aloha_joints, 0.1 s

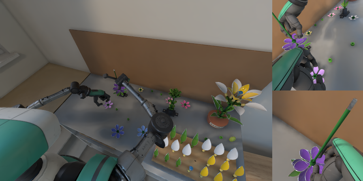R joints 89 34 -76 86 58 -60 60, 662 -54 97, 1 31 -95, 100 1 1, 10, tips 17 29 107, 18 63 108, 7 45 63, -10 43 57, -22 42 51. L joints 79 44 -70 104 83 -57 15, 512 24 70, -22 -23 -95, -71 70 0, 12, tips 18 -28 107, 17 -66 108, 6 -44 74, -10 -40 66, -21 -39 60. Torso joints 173. Base. Camera 101 -352 761, 61 20 -76, 19 -98 -10
[1.371, 0.776, -1.222, 1.819, 1.457, -0.988, 0.267, 0.12, 0.018, -0.028, 0.107, 0.017, -0.066, 0.108, 0.006, -0.044, 0.074, -0.010, -0.040, 0.066, -0.021, -0.039, 0.060, 1.549, 0.597, -1.319, 1.504, 1.006, -1.041, 1.053, 0.10, 0.017, 0.029, 0.107, 0.018, 0.063, 0.108, 0.007, 0.045, 0.063, -0.010, 0.043, 0.057, -0.022, 0.042, 0.051, 0.173, 0.000, 0.000, 0.000]

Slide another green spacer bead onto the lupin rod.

[1.365, 0.755, -1.263, 1.918, 1.445, -0.982, 0.268, 0.13, 0.018, -0.028, 0.106, 0.017, -0.066, 0.108, 0.006, -0.044, 0.074, -0.010, -0.041, 0.065, -0.021, -0.039, 0.060, 1.556, 0.678, -1.299, 1.546, 1.013, -1.066, 1.090, 0.12, 0.017, 0.028, 0.107, 0.017, 0.065, 0.108, 0.007, 0.044, 0.069, -0.010, 0.041, 0.060, -0.022, 0.041, 0.055, 0.172, 0.000, 0.000, 0.000]
